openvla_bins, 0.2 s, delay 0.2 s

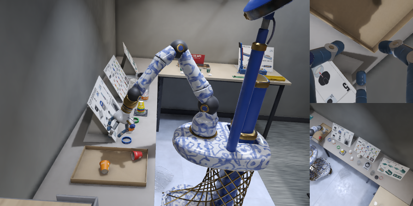R -227 163 1254, -49 82 28, -83 -35 -44, 60, tips 0 -38 147, 33 19 146, -33 19 146. Base. Camera 877, 7 -88 -46

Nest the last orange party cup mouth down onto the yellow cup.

128 153 93 152 115 109 107 128 128 128 128 128 128 128 128 128 128 128 128
